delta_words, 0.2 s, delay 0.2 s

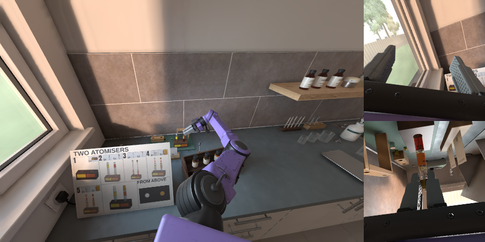R 25 521 663, -83 53 -17, 20 0 -98, 13. L -321 55 -150, -29 -23 93, 78 50 37, 94. Base. Head -75 33. Camera 648, 0 54 84, 100 0 0

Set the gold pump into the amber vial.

R down 6 close 6 L right 0 tipaway 0 B500500500
